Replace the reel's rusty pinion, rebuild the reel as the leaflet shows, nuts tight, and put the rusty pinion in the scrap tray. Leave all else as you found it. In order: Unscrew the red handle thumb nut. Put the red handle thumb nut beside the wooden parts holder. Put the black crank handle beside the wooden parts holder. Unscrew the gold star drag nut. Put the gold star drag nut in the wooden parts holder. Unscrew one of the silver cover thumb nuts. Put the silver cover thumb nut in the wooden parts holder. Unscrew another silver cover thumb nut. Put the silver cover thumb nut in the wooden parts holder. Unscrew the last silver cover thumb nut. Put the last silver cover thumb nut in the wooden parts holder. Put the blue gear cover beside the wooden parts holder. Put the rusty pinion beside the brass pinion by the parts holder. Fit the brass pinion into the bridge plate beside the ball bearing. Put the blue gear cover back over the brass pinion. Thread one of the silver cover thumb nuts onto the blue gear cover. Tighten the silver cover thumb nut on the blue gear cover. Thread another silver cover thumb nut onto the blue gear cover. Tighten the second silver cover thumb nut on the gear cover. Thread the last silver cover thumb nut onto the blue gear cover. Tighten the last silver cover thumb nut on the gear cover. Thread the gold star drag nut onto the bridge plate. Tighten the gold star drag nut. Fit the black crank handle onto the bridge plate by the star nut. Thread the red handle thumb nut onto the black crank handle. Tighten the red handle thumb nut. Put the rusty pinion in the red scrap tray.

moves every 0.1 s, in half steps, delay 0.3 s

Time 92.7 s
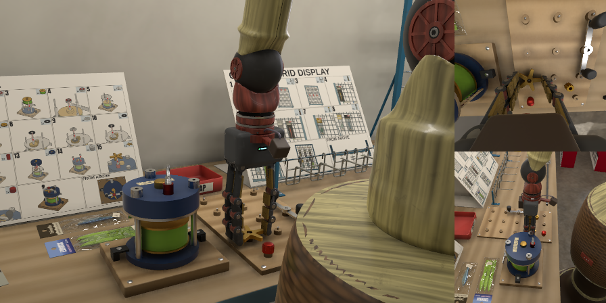C515 R517584434500600500588500547052e534417403

hold
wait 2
R501496497
hold
hold
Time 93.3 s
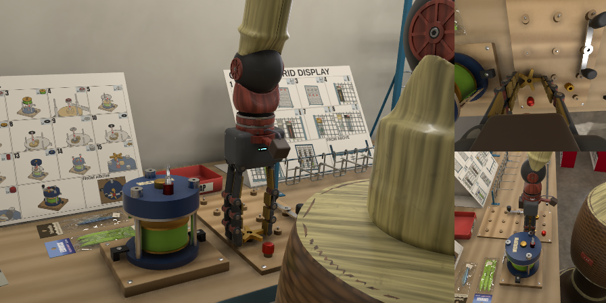C515 R517585434500600500588500547058e534417403

hold
R501480497
R499458498500506500460
R492434496501530502460
R485418495500560500460
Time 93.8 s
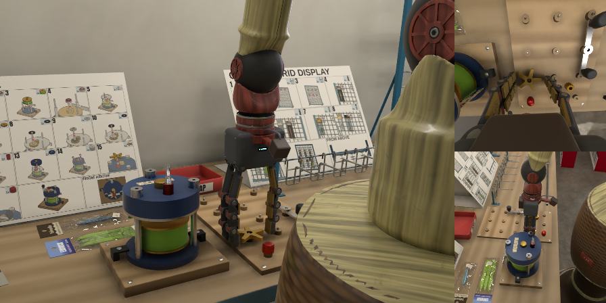C515 R517584434500600500588500547068e534417403

R473406495500586500500
R462402494498600501460
R458406494498608501462
R458412494498610501500
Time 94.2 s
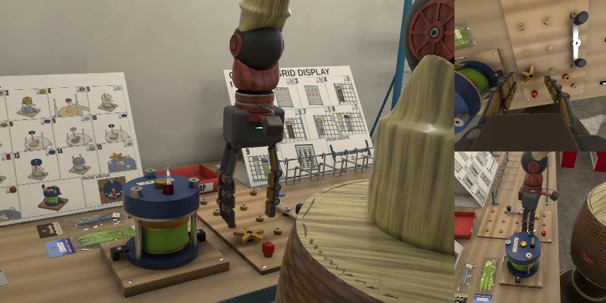C515 R516573434500600500596500528067e538409395

R446430491498610501500
R433448490498610501500
R416468489498608501500
R406480491499604503500
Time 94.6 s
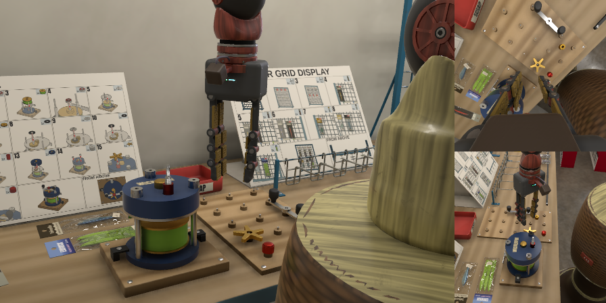C515 R508555433500600501590500457035e542401382

R403490490499604503500
R406496486499608503500
R424504489499606503500
R449512493499596503500
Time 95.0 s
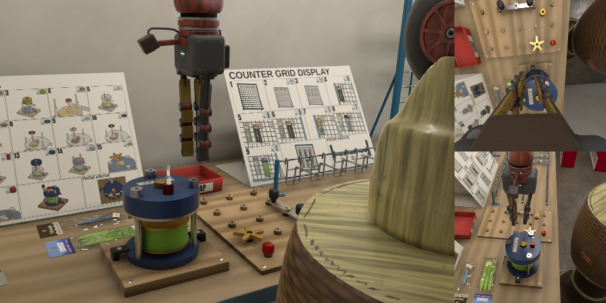C515 R491547431501600501536500407023e538400380

R475516496499562503500
R493514498499528503500
R502506499501506502500
hold
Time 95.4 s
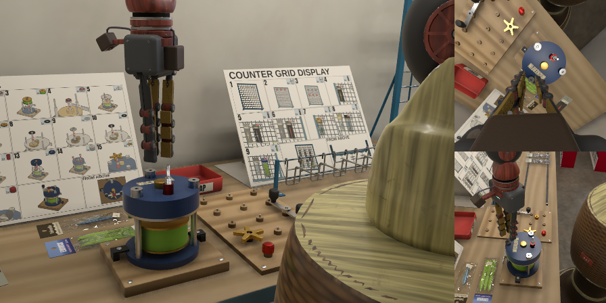C515 R475548429501600500465500406023e530402382

hold
hold
hold
hold
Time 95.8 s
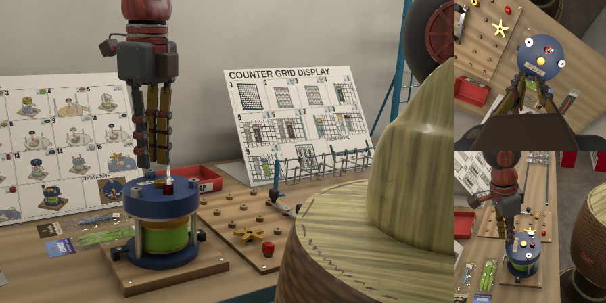C515 R474550429500600500454500411023e528403383

hold
R502498499
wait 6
R502508499
R502518499
R502522499
R502516499
